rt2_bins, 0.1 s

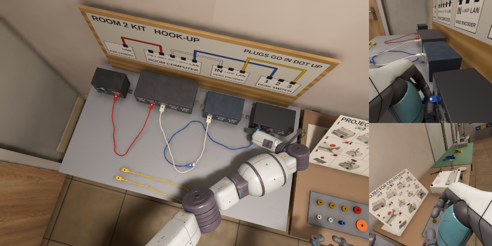R 606 -196 275, 59 43 -69, 57 -82 -3, 14, tips 24 34 133, 26 82 135, 9 54 93. L 850 178 33, 42 30 -86, 51 -86 -5, 2, tips 24 -41 133, 27 -72 136, 9 -56 78. Base. Camera 402 260 1160, 22 18 -96, 65 -76 0

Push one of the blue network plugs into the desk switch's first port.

0 128 128 128 128 128 128 226 128 128 128 128 128 128 128 128 128 127 127 128 128 128 128 254 128 128 128 128 128 128 128 128 128 128 128 128
